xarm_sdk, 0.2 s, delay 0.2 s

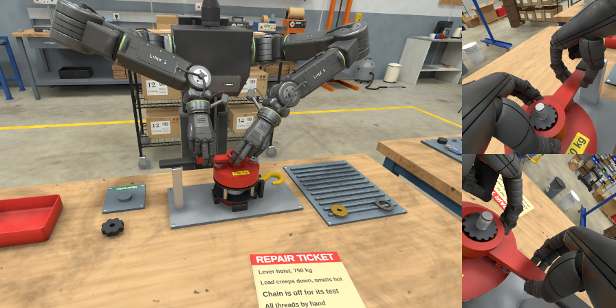R 465 -86 153, 0 -1 -100, 100 -1 0, 17, tips 12 24 105, 20 54 105, 5 54 105, -8 35 48, -18 34 44. L 464 1 154, -23 -40 -88, -87 50 0, 48, tips 13 -9 105, 20 -69 106, 5 -69 105, -9 -35 47, -18 -35 43. Base. Camera 1068 -187 508, -84 24 -49, 25 97 4
right.set_servo_cartesian([465.2, -85.8, 153.1, 179.9, 0.7, 89.5])
right.set_gripper_position(182)
right.move_thumb(11.8, 24.4, 104.5)
right.move_index(19.7, 54.2, 105.4)
right.move_middle(5.0, 54.2, 105.1)
right.move_ring(-8.1, 34.5, 47.7)
right.move_little(-18.1, 34.3, 43.6)
left.set_servo_cartesian([464.2, 0.8, 154.0, 180.0, -27.8, -120.0])
left.set_gripper_position(507)
left.move_thumb(12.6, -8.5, 104.5)
left.move_index(19.6, -69.3, 105.5)
left.move_middle(4.9, -69.0, 105.5)
left.move_ring(-8.6, -35.2, 47.0)
left.move_little(-18.1, -34.7, 42.9)
base.move(0.0, 0.0, 0.0)

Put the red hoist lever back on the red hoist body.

right.set_servo_cartesian([468.0, -99.1, 161.9, 180.0, 0.7, 90.5])
right.set_gripper_position(238)
right.move_thumb(12.1, 21.4, 104.8)
right.move_index(19.6, 56.5, 105.4)
right.move_middle(5.1, 57.9, 105.4)
right.move_ring(-8.2, 34.2, 48.2)
right.move_little(-17.8, 34.3, 43.6)
left.set_servo_cartesian([463.5, 1.1, 166.9, 179.9, -27.8, -120.0])
left.set_gripper_position(558)
left.move_thumb(12.4, -5.7, 104.5)
left.move_index(19.8, -71.7, 105.6)
left.move_middle(4.9, -72.0, 105.6)
left.move_ring(-8.8, -35.4, 46.7)
left.move_little(-17.8, -34.7, 42.8)
base.move(0.1, 0.0, 0.0)
